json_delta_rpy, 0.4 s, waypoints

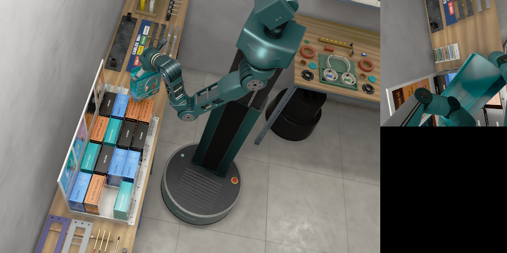R 121 -438 374, -26 -46 -85, 41 74 -53, 106, tips 0 27 100, 69 40 152, -68 39 153. Base. Camera 1040 0 1594, -52 -9 -85, -41 90 15

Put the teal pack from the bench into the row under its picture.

{"arm": {"position": {"x": 144.6, "y": 26.5, "z": 0.0}, "rotation": {"roll": 0.1, "pitch": 0.0, "yaw": 13.2}, "grip": 0.63, "thumb": {"thumb_x": 0.0, "thumb_y": -0.3, "thumb_z": 0.9}, "index": {"index_x": -8.7, "index_y": -4.8, "index_z": 2.5}, "middle": {"middle_x": 7.9, "middle_y": -4.4, "middle_z": 2.2}}}
